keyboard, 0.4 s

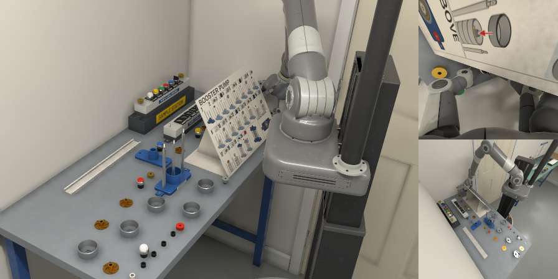R 294 987 1869, -28 92 28, -69 -40 60, 38, tips 0 -32 176, 30 124 157, 0 30 178, -30 125 157. Base. Camera 1903, 3 53 85, 100 -6 0

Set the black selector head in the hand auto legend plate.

> f14
